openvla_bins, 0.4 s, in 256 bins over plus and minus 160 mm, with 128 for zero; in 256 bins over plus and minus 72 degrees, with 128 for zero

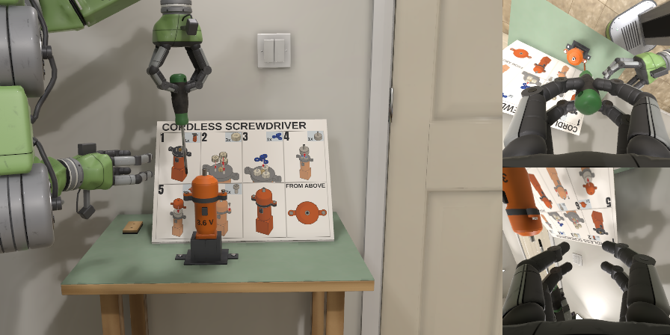R -240 -7 1048, 57 -12 81, -82 -11 56, 47, tips 18 -32 147, 18 32 147, -18 32 147, -18 -32 147. L -142 -149 1005, 1 98 21, -90 11 -43, 10, tips 18 16 131, 18 -10 132, -18 -12 131, -18 10 133. Base. Camera 418, -1 -98 -21

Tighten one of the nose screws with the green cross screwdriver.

128 128 128 128 128 128 96 128 128 128 128 128 128 128 128 128 128 128 128 128 125 128 128 95 120 0 128 128 128 128 128 128 128 128 128 128 128 128 128 128 128
